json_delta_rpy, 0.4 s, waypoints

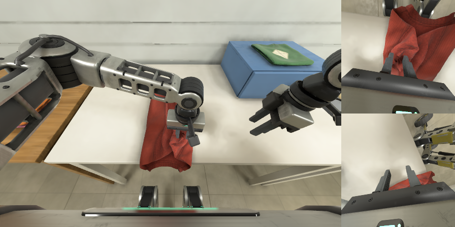R 310 -266 912, 7 19 -98, -93 36 0, 42. L 319 -46 826, 0 0 -100, 11 99 0, 26. Base. Head 0 52. Camera 116 0 1216, 62 0 -78, 0 -100 0

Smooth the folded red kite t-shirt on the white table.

{"right": {"position": {"x": 0.4, "y": 0.3, "z": -0.2}, "rotation": {"roll": 0.0, "pitch": 0.0, "yaw": -0.9}}, "left": {"position": {"x": -0.2, "y": 2.4, "z": 0.0}, "grip": 0.18}}
